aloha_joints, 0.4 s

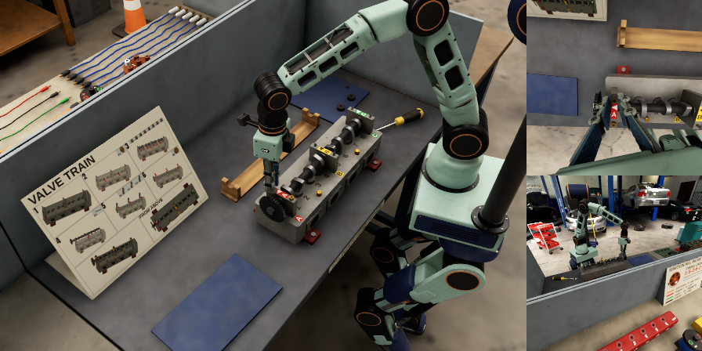R joints -7 24 30 97 -13 63 -140, 452 241 171, -1 0 -100, 1 -100 0, 16. Torso joints 354. Base. Camera 159 1109 1140, 24 -65 -72, -94 -34 0
[-0.117, 0.424, 0.517, 1.695, -0.230, 1.093, -2.445, 0.12, 0.354, 0.000, 0.000, 0.000]

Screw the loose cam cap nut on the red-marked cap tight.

[-0.102, 0.424, 0.535, 1.699, -0.239, 1.090, -2.533, 0.00, 0.354, 0.000, 0.000, 0.000]
